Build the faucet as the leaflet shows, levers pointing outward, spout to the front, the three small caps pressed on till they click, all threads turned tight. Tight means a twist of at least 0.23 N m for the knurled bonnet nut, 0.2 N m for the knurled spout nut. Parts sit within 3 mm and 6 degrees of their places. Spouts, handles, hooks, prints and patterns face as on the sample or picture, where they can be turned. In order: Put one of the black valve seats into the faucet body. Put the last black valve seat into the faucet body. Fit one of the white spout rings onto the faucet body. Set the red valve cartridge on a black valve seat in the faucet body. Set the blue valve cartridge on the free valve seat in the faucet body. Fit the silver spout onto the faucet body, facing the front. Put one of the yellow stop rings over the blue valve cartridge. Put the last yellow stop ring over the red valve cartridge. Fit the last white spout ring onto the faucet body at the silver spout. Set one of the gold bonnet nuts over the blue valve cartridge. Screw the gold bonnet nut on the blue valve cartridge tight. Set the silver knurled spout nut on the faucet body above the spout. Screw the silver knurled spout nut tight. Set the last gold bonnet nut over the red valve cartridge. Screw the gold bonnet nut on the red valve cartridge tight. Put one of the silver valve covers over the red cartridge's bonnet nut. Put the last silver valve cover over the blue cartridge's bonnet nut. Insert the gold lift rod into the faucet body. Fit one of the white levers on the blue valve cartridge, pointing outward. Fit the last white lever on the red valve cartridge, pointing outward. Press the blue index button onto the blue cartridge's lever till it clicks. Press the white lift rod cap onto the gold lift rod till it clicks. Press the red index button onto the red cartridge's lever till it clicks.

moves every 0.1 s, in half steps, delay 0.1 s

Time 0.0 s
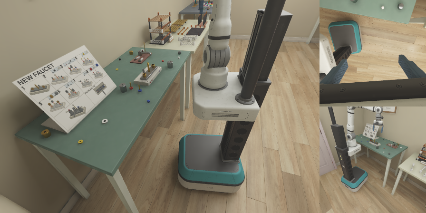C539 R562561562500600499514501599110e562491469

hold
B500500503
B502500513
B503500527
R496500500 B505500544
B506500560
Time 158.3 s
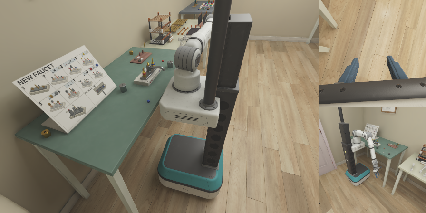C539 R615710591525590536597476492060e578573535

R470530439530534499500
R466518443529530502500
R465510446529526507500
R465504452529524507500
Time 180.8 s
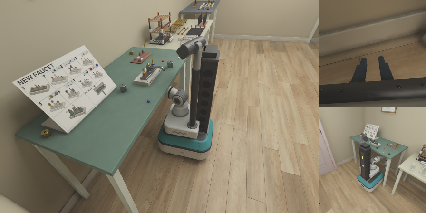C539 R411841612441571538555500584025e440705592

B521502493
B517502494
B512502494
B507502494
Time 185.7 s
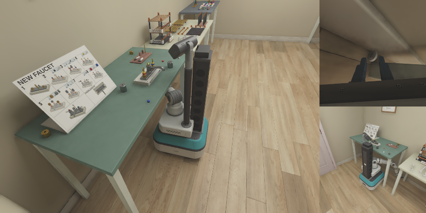C539 R436856709467562571501425566025e472735630

R496504506500504504500
R494506511500506509500
R492510512501508513500
R493508514504508514500
R493512510503508512500
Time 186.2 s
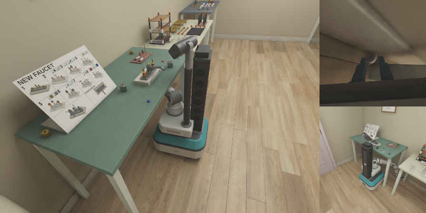C539 R435857711466560573508425566025e472738629

R494506511502506510500
R496504506501504506500
hold
hold
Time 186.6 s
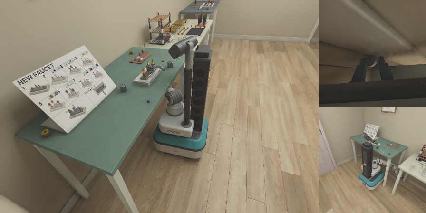C539 R434859713466557575516425564025e472743628

hold
R500502504
R498506510
R498508510
R498508510
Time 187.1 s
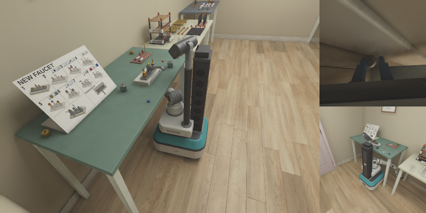C539 R434859714466557575516425564025e473744628

R497504508
R496504506
hold
hold
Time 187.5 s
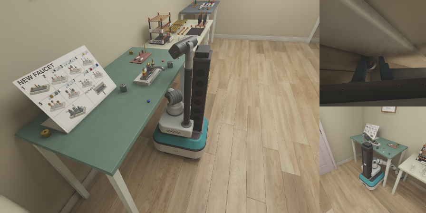C539 R433860716466557575516425564025e473747627

hold
R500500500500500500497
R501500502500500500496
hold
R500498500
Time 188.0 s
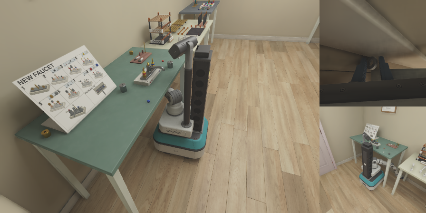C539 R433861716466557575516425564022e473747627

R499500498500500500497
hold
R500500500500500500497
hold
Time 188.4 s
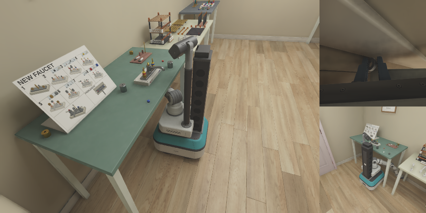C539 R433860716466557575516425564018e473747627

R502502499498500501497
hold
R501504497498500501497
hold
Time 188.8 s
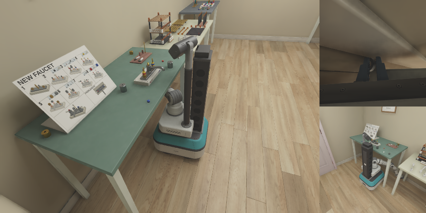C539 R433860716465556575516425564013e473747627

hold
R499506498499500498500
hold
hold
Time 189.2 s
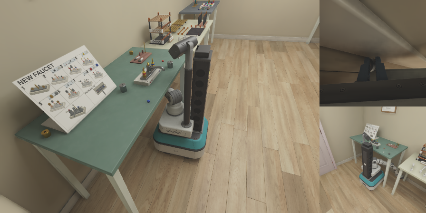C539 R433860716466556575516425564011e473747627

R501504493
R504502489
R508500479
R513498470
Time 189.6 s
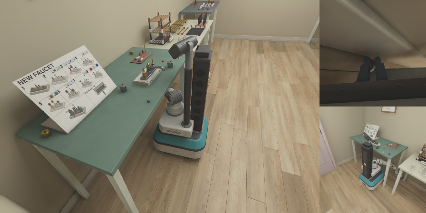C539 R433860715466556575516425564011e473746627

R516498462
R517498459
R518498457
R516498458
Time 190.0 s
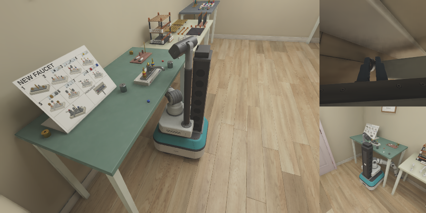C539 R437859707466557575516425564011e472741629

R516500462
R513500470
R507502481
hold
